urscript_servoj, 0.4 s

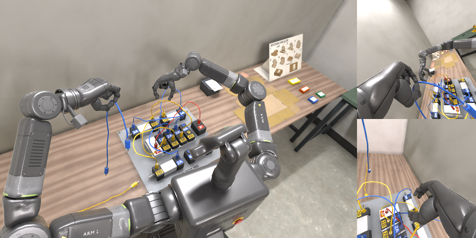R joints 109 25 -83 76 116 -69 6, 509 6 1151, -24 18 -95, 60 80 0, 45, tips 15 16 124, 23 76 125, 7 77 125, -9 41 66, -21 39 60. L joints 7 114 37 99 162 -64 -28, 336 246 1354, 19 -48 -86, -46 73 -51, 0, tips 17 -38 107, 19 -52 108, 7 -45 63, -10 -43 56, -22 -42 51. Torso joints 275. Base. Camera -171 291 1863, 56 -32 -76, -39 -92 10
servoj([1.9072, 0.4369, -1.4462, 1.3275, 2.0282, -1.2026, 0.0964]) # right
rq_move(135) # right
set_thumb([0.015, 0.016, 0.124]) # right
set_index([0.023, 0.076, 0.125]) # right
set_middle([0.007, 0.077, 0.125]) # right
set_ring([-0.009, 0.041, 0.066]) # right
set_little([-0.021, 0.039, 0.060]) # right
servoj([0.1249, 1.9891, 0.6373, 1.7230, 2.8326, -1.1226, -0.4941]) # left
rq_move(255) # left
set_thumb([0.017, -0.038, 0.107]) # left
set_index([0.019, -0.052, 0.108]) # left
set_middle([0.007, -0.045, 0.063]) # left
set_ring([-0.010, -0.043, 0.056]) # left
set_little([-0.022, -0.042, 0.051]) # left
set_torso([0.275])
set_base([0.000, 0.000, 0.0000])

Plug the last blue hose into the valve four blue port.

servoj([1.9233, 0.4014, -1.4737, 1.3359, 2.0049, -1.1601, 0.1706]) # right
set_little([-0.022, 0.040, 0.059]) # right
servoj([-0.3401, 2.1286, 1.1930, 1.4000, 2.8677, -1.2239, -0.5218]) # left
rq_move(254) # left
set_thumb([0.018, -0.047, 0.102]) # left
set_index([0.020, -0.044, 0.103]) # left
set_middle([0.007, -0.044, 0.063]) # left
set_ring([-0.011, -0.042, 0.056]) # left
set_little([-0.021, -0.041, 0.052]) # left
